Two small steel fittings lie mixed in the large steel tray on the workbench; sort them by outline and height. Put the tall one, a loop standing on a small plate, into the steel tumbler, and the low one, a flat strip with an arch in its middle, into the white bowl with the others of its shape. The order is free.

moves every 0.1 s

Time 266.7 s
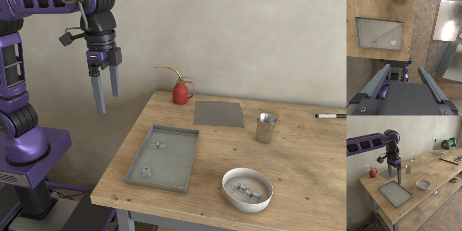C532 R461586399500600500479500402080e385541438

R500500500500500500460
R503508503500499500460
R508521508500497500460
R513534513500495500469
R516543516500493500500
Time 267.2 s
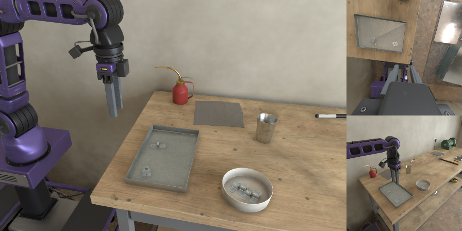C532 R464594402500600500483500401031e385541439

R517548517500492500500
R518549518500491500500
R518549518500491500500
R517549517500492500500
R515550515500492499500
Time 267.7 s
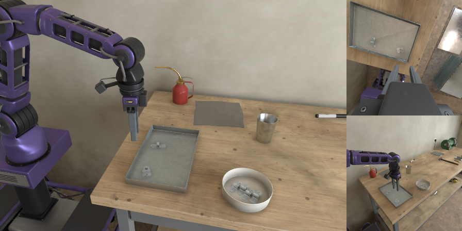C532 R474623412499600500500500400029e392542438

R514550514500492499500
R512550512500492500500
R509546509500493500500
R505540505501494499500
R502533503501496499500
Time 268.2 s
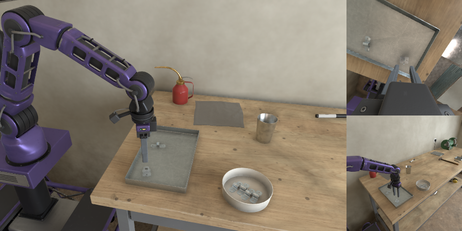C532 R479648417500600500513500401029e402546436

R501524501
R500516500
R500508500
hold
R500500500
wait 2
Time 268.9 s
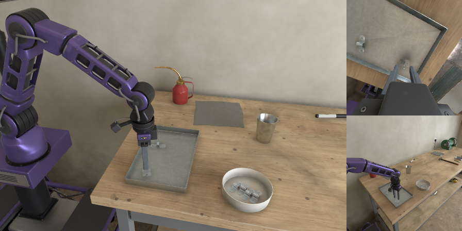C532 R479654417500600500514500401029e405548435

R500504500
R500511500
R500515500
R500513500
R500508500
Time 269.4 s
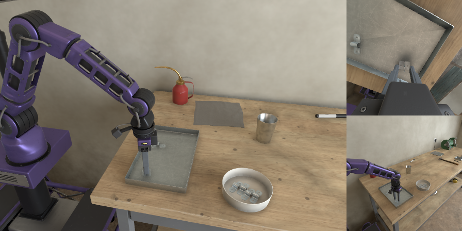C532 R479659417500600500514500401029e407549435

hold
hold
R500500500500500500470
hold
hold
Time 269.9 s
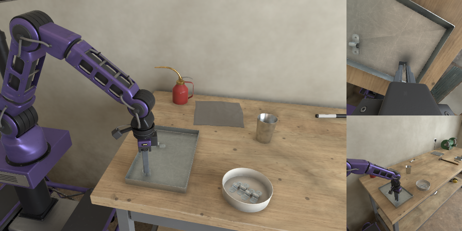C532 R479659417500600500514500401002e407549434

hold
hold
R500491500
R500476500
R503461501500500498500
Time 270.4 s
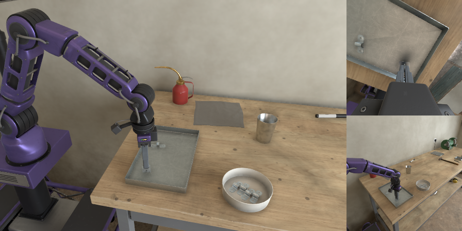C532 R479653417501600500514500401001e405548435

R506451502500500496500
R517453507500501492500
R531460514501501489500
R544474519501501487500
R551486522501501486500
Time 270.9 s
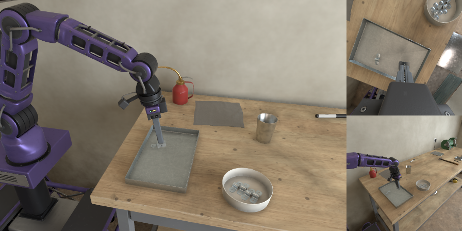C532 R494633424518598501512499401001e400545438

R553493524501500486500
R554495524502500486500
R554495524502501485500
R553495523502501485500
R553494524501501486500
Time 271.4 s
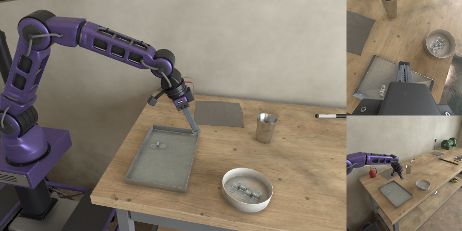C532 R523630437542590504511499401001e410550440

R554495524501501486500
R554495524501501485500
R553494522502501485500
R553494522502501486500
R553494523502501486500
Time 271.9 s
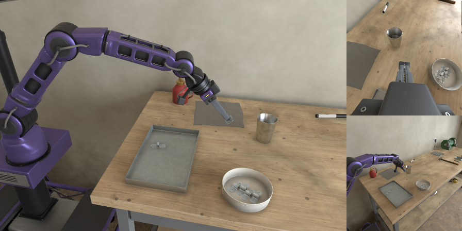C532 R552626450564577505509499400001e424560444

R553495523501501485500
R553498523501501485500
R550502522501500487500
R546506519501500489500
R539508516501500492500
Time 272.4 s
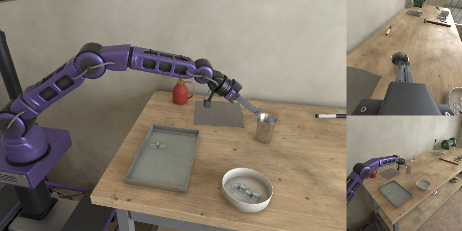C532 R578627462579561507508500400001e439576450

R531510513
R522510509500501498500
R514507505
R507503503
R503502501
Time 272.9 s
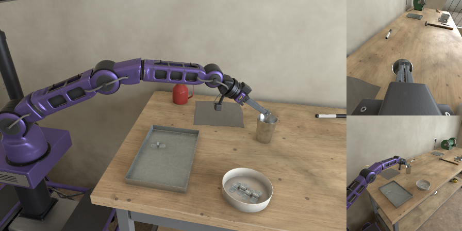C532 R586630466581559506508500400001e448592454

hold
hold
R500501500
R504507502
R508514503
R509518503
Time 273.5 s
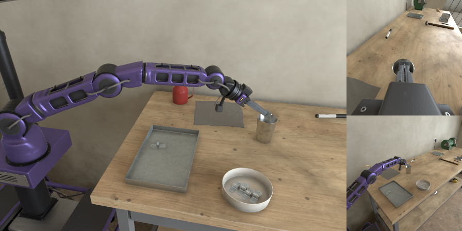C532 R588633467581559506508500400001e450597455

R508517501
R507514500
R506511500
R503505500
R501502500500499500510
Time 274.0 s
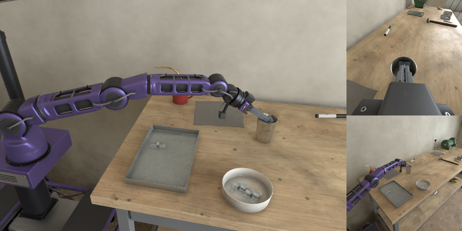C532 R592640467581559506508500400001e453608455

R500500500500499500508
hold
hold
hold
hold
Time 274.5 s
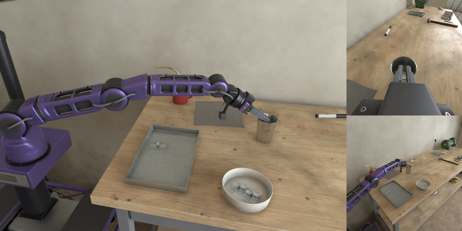C532 R592640467581559507509500400009e453608455

R494487500
R486472499
R476461498500500501500
R468464498500500504500
R457476497500500508500
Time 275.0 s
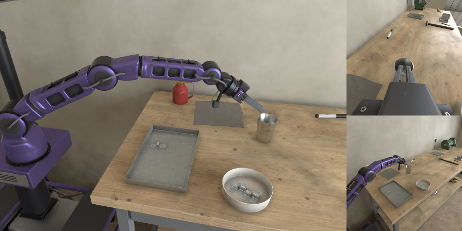C532 R582626466579560507509500400009e444585454

R448492495500501513531
R443503493500501516500
R441506493500501517500
R442507493500501517500
R442508493499501517500
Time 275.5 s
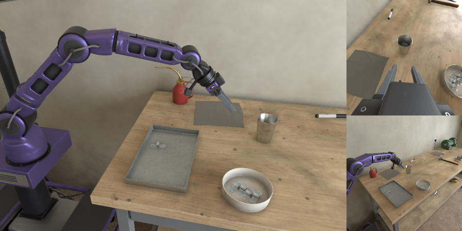C532 R552625462562579505506502400040e427563451

R442508493499501518500
R441507493499501518500
R441507493500501518500
R442507493499501517500
R442510492499502517500
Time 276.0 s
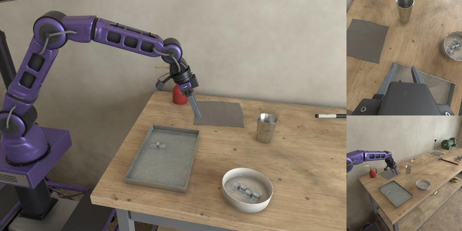C532 R524629459538592504504502400040e413552450

R443514493499502517500
R446522493499501518500
R450529494499501518500
R459535494499501515500
R469536496499501511500
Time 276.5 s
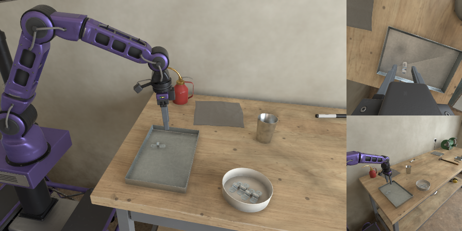C532 R496639455509600501501501400040e407548449

R480533497499501507500
R488528498500501504500
R493520499500500502500
R496513500
R498507500
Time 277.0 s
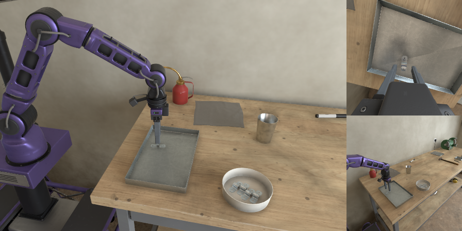C532 R487655454500600500500500400040e410550449

hold
hold
hold
R500508500
R500515500
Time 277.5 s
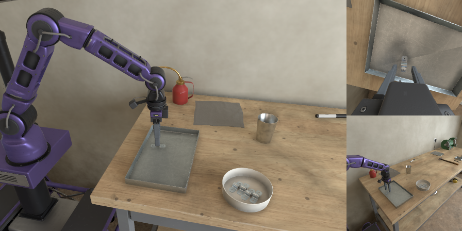C532 R487658454500600500500500400040e411550449

R500517500
R500513500
R500508500
hold
hold
hold
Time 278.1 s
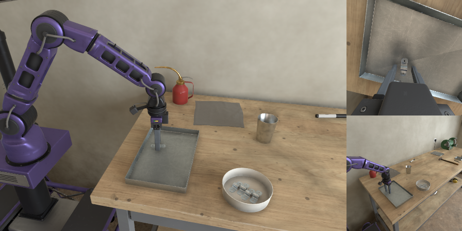C532 R487662454500600500500500400040e414552449

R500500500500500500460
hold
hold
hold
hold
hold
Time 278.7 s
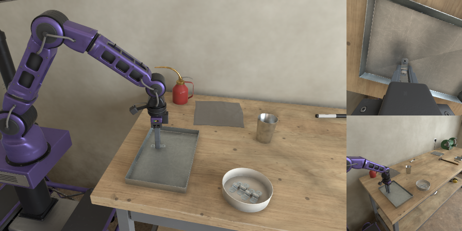C532 R487662454500600500500500400017e414552449

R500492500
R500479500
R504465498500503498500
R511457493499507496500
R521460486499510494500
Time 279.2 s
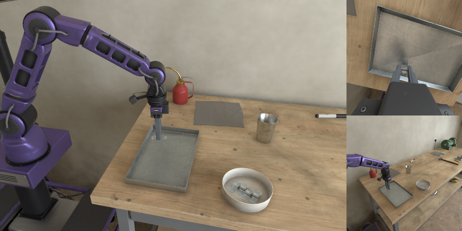C532 R489649452503600499495500400018e408549449

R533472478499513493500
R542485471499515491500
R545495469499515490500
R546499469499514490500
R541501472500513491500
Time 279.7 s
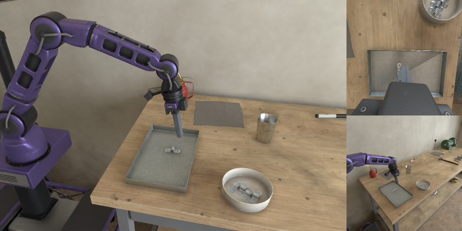C532 R511641438518598495470501405000e416553447

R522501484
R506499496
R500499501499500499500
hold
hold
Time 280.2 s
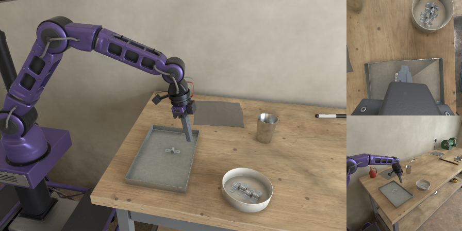C532 R516641434522597494464502407000e418555446

R492503507500498503540
R483507514501495506500
R476512519501492509500
R474515520502491510500
R477518520502491510500
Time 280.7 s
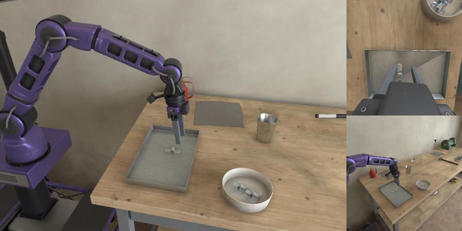C532 R507645441511599497473500404040e417554447

R481519515502492509500
R488519509502494507500
R493517505501496505500
R497513502501498503500
R499509501
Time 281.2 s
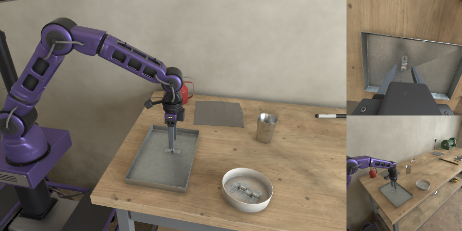C532 R501654446500600500483500401040e421557447

R500504499
hold
hold
R500500500
R500501500
R500507500
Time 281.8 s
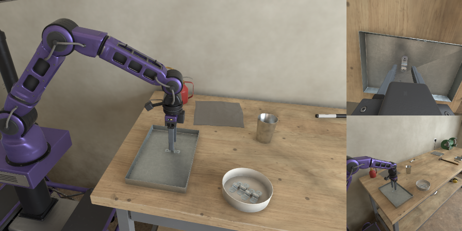C532 R501656446500600500483500401040e421557447

R500513500
R501515500
R501512500
R500506500
hold
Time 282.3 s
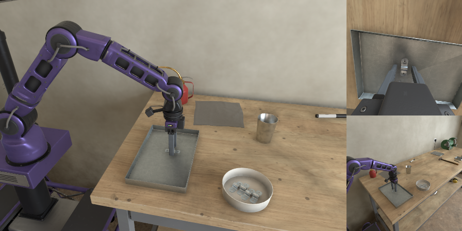C532 R501662446500600500483500401040e423559447

R500500500
hold
R500500500500500500460
hold
hold
hold
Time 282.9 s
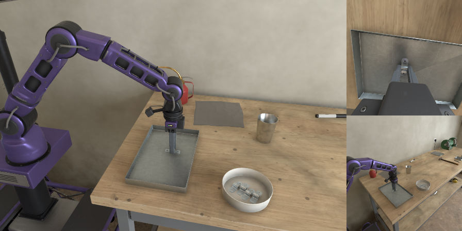C532 R501662446500600500483500401017e423559447

hold
hold
R500498500
R500485499
R502469498499501499500
R510457494499506495500
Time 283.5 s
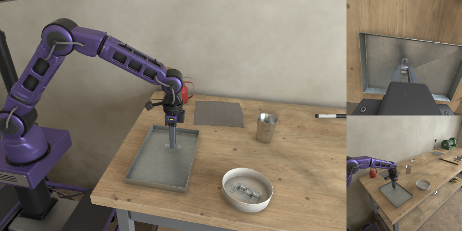C532 R502653445502600499481500402017e421557447

R520456488498511492500
R532467477498513490500
R542482470499514489500
R548494465499515488500
R549498465500515487500
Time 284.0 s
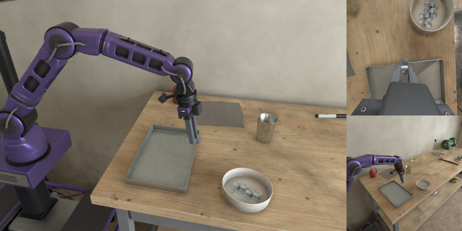C532 R522640432520598495457504410017e423559445

R549500465500515487500
R549501465501515487500
R549502466501514486500
R548503465502514486500
R545506468502513487500
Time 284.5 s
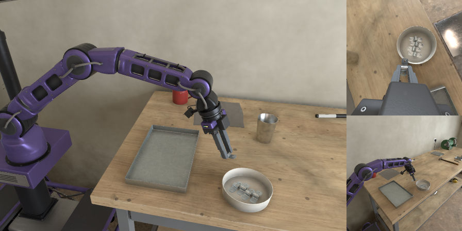C532 R548641413540591489438518424017e436573439

R542508469502511489500
R534508475502507492500
R526508480501504495500
R518507488500502497500
R511505492
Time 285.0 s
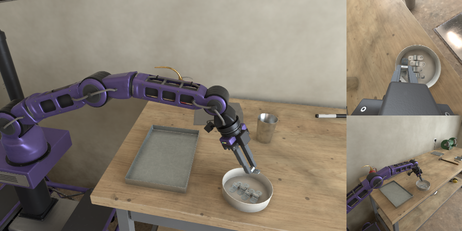C532 R562645403548587487433526431017e446592432

R505502496
hold
hold
hold
R504508501
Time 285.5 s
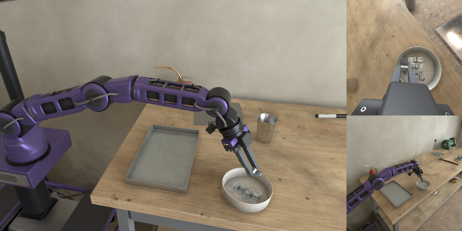C532 R564645402548587486433527431017e448595431

R507517501
R507522500
R505519499
R503516499
R502514499
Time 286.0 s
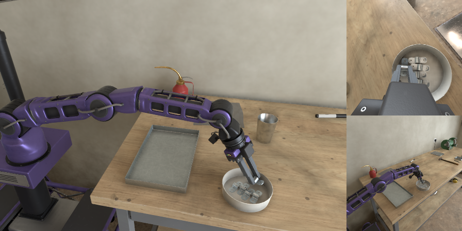C532 R566655402548587487433527431017e450604431

R502507499
R501502500500500500510
R500500500
hold
hold
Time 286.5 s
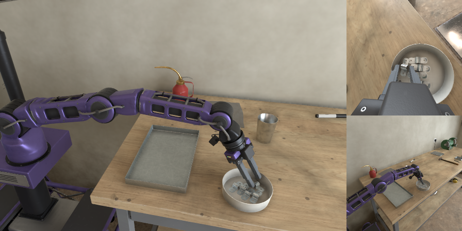C532 R567656402548587487433527431027e451605430

hold
hold
R497486501
R494471502
R489458504
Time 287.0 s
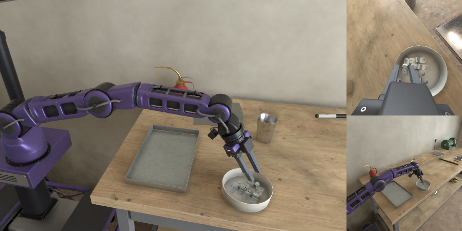C532 R565648403548586487433527431027e450601431

R484454505
R476454507
R471460508500499500540
R471467509500499500540
R474474508500500501540
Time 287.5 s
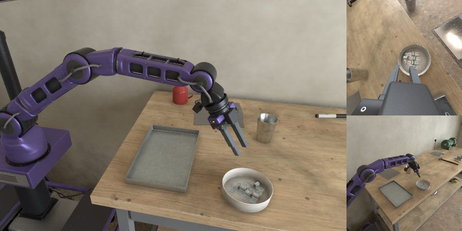C532 R552627406549586487434527430027e437575436

R479482506500500501540
R484487504500500501540
R491493502500500500540
R498498501500500500529
hold
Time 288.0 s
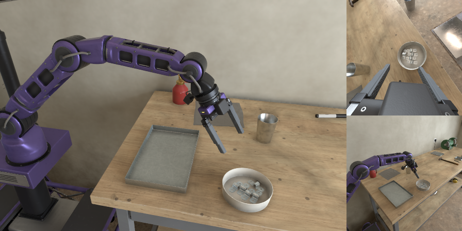C532 R546622408549586487433527430080e430566438

hold
hold
hold
hold
hold
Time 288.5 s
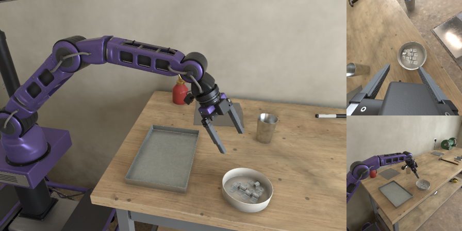C532 R546622408548587487433527430080e431567438

hold
hold
hold
hold
hold
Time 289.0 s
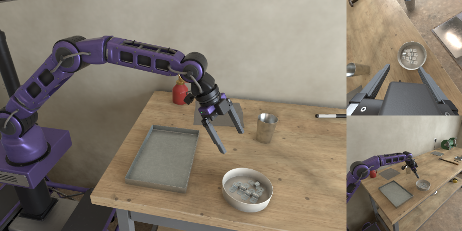C532 R546622408548587487433527430080e431567438

done
